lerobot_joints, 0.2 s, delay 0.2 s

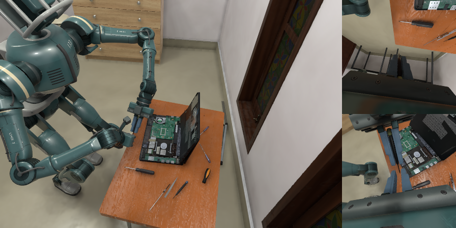R joints 37 34 -44 103 -99 73 -44, 439 -47 221, 1 71 -71, 100 -2 -1, 13. L joints 84 35 -107 99 115 -33 -46, 441 -6 222, -2 -71 -71, 100 -1 -2, 9. Torso joints 227. Base. Camera 828 -630 1069, -23 67 -71, 93 37 5
{"right_j1.pos": 37.4, "right_j2.pos": 34.2, "right_j3.pos": -44.2, "right_j4.pos": 102.8, "right_j5.pos": -98.6, "right_j6.pos": 72.5, "right_j7.pos": -44.0, "right_grip.pos": 11, "left_j1.pos": 84.5, "left_j2.pos": 35.1, "left_j3.pos": -107.2, "left_j4.pos": 99.3, "left_j5.pos": 115.3, "left_j6.pos": -33.2, "left_j7.pos": -45.7, "left_grip.pos": 8, "t1.pos": 227.3, "forward.pos": 0.0, "left.pos": 0.0, "turn_left.pos": 0.0}

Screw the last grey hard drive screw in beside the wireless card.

{"right_j1.pos": 37.2, "right_j2.pos": 32.0, "right_j3.pos": -45.8, "right_j4.pos": 101.2, "right_j5.pos": -100.5, "right_j6.pos": 71.2, "right_j7.pos": -44.0, "right_grip.pos": 11, "left_j1.pos": 84.5, "left_j2.pos": 35.1, "left_j3.pos": -107.2, "left_j4.pos": 99.3, "left_j5.pos": 115.3, "left_j6.pos": -33.3, "left_j7.pos": -45.7, "left_grip.pos": 0, "t1.pos": 227.3, "forward.pos": 0.0, "left.pos": -0.1, "turn_left.pos": 0.0}
